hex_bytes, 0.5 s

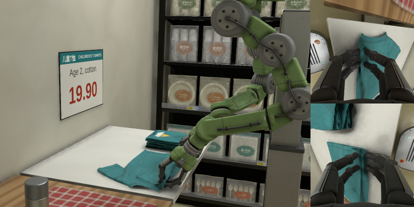R 145 518 1512, -54 82 18, 78 57 -25, 17, tips 18 -17 147, 18 16 146, -18 16 147, -18 -16 146. L 50 519 1225, -54 82 18, -78 -57 25, 7, tips 18 12 146, 18 -11 146, -18 -12 146, -18 12 146. Base. Camera 544, 1 19 98, 100 -3 0

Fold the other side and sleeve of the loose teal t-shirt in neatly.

7FE81E7BD800800800C598007CA80080082780180082D7FF8007D47FD7FD7E07B7800800800CAA8008308008007C17FF8007C07FF8008417FB800800800
